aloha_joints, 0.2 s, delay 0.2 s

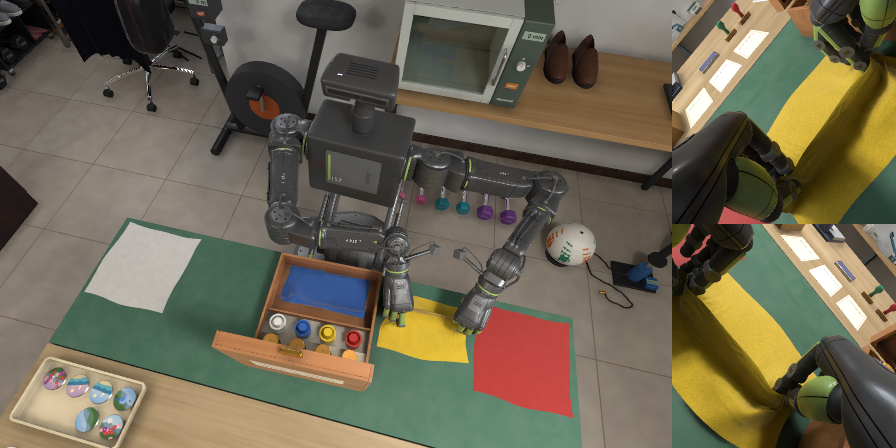R joints 89 -15 -89 85 52 -83 78, 403 234 795, 2 0 -100, 91 41 2, 0, tips 6 57 120, 22 50 126, 4 77 124, -13 58 122, -28 59 110. L joints 96 98 -94 121 86 -54 7, 392 394 794, 2 -1 -100, -95 31 -2, 0, tips 17 -33 123, 21 -45 124, 4 -43 123, -13 -47 122, -28 -49 109. Torso joints 227. Base. Camera 844 170 1864, -52 -15 -84, -29 96 1
[1.667, 1.710, -1.645, 2.117, 1.495, -0.934, 0.116, 0.00, 0.017, -0.033, 0.123, 0.021, -0.045, 0.124, 0.004, -0.043, 0.123, -0.013, -0.047, 0.122, -0.028, -0.049, 0.109, 1.560, -0.263, -1.549, 1.485, 0.906, -1.441, 1.359, 0.00, 0.006, 0.057, 0.120, 0.022, 0.050, 0.126, 0.004, 0.077, 0.124, -0.013, 0.058, 0.122, -0.028, 0.059, 0.110, 0.227, 0.000, 0.000, 0.000]

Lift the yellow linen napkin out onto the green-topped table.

[1.684, 1.707, -1.607, 2.115, 1.523, -0.982, 0.113, 0.00, 0.019, -0.060, 0.111, 0.018, -0.029, 0.116, 0.005, -0.038, 0.120, -0.013, -0.047, 0.122, -0.028, -0.049, 0.109, 1.581, -0.263, -1.520, 1.486, 0.926, -1.462, 1.344, 0.00, 0.018, 0.079, 0.108, 0.019, 0.029, 0.115, 0.004, 0.073, 0.123, -0.013, 0.058, 0.122, -0.028, 0.059, 0.110, 0.227, 0.000, 0.000, 0.000]
